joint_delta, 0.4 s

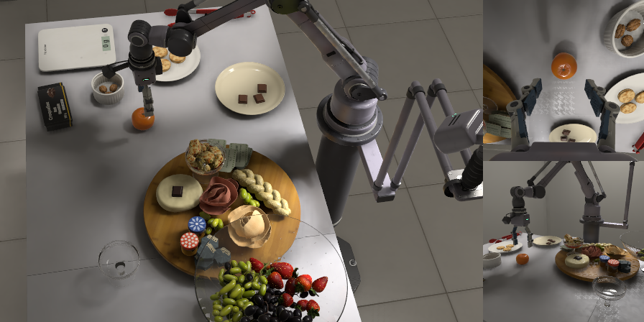R joints 19 42 130 1 90 -24, 504 -168 850, 1 1 -100, 9 -100 -1, 76. Camera 538 1040 2256, -14 -56 -81, -98 18 5

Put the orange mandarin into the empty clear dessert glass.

R497562538500500503500
